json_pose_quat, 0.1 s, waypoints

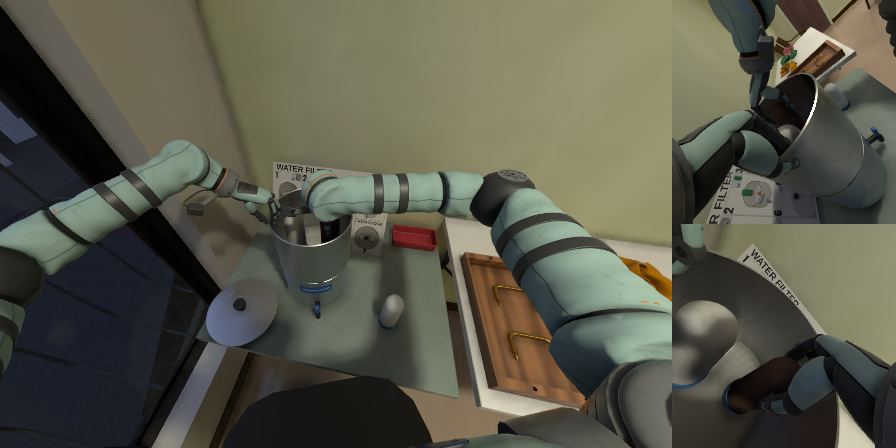R 508 -64 296, 0 0 -100, 95 -30 0, 44, tips 12 10 105, 17 67 105, 3 66 105. L 511 86 329, 0 -14 -99, -1 99 -14, 1, tips 13 -31 104, 18 -46 106, 3 -45 106. Base. Camera 104 -12 729, 67 -11 -73, -16 -99 1
{"right": {"position": [0.508, -0.064, 0.296], "rotation": [0.002, 0.807, 0.590, 0.000], "gripper": 0.044, "thumb": [0.012, 0.010, 0.105], "index": [0.017, 0.067, 0.105], "middle": [0.003, 0.066, 0.105]}, "left": {"position": [0.511, 0.086, 0.329], "rotation": [0.001, -0.005, 0.998, -0.068], "gripper": 0.001, "thumb": [0.013, -0.031, 0.104], "index": [0.018, -0.046, 0.106], "middle": [0.003, -0.045, 0.106]}, "base": [0.000, 0.000, 0.000]}

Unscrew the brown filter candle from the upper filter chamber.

{"right": {"position": [0.508, -0.064, 0.295], "gripper": 0.030, "thumb": [0.013, 0.030, 0.101], "index": [0.017, 0.052, 0.103], "middle": [0.004, 0.058, 0.104]}, "left": {"gripper": 0.000, "thumb": [0.019, -0.068, 0.083], "index": [0.016, -0.024, 0.092], "middle": [0.004, -0.031, 0.098]}}
